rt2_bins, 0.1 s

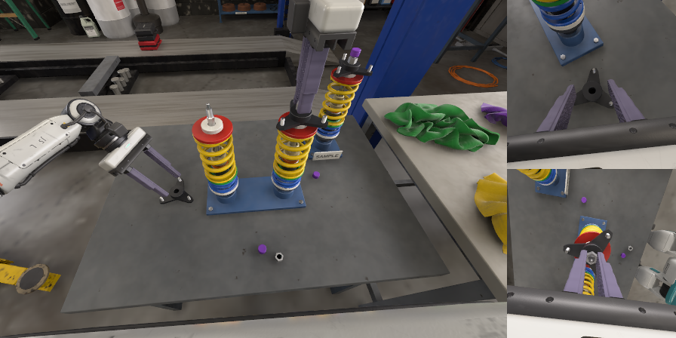R 481 -120 1053, 0 0 -100, -100 -5 0, 18. L 497 224 781, -19 -54 -82, -94 33 0, 61. Base. Head -3 52. Camera 145 -5 1284, 61 -4 -79, -6 -100 0

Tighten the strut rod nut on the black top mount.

0 128 128 128 128 128 94 237 128 128 128 128 128 128 134 128 128 128 128 128
